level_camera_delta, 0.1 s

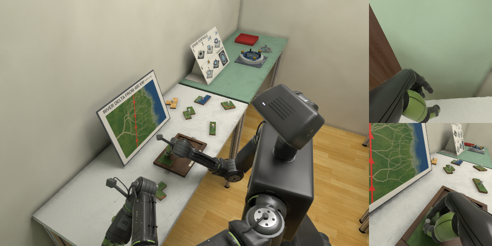R -87 943 912, -46 87 16, 26 -4 96, 2, tips 15 35 124, 16 59 126, 6 45 65, -10 42 57, -21 42 52. L -258 862 437, -48 87 12, 22 -1 98, 16, tips 15 -25 125, 15 -68 126, 6 -43 75, -10 -40 66, -21 -39 59. Base. Camera 983, 0 64 77, 100 0 0

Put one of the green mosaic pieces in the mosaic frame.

R500501499500500500503t500497500i499503500m500500500r500500500l500500500 L500500500500500500499t500500500i500500500m500500500r500500500l500500500 B500500500
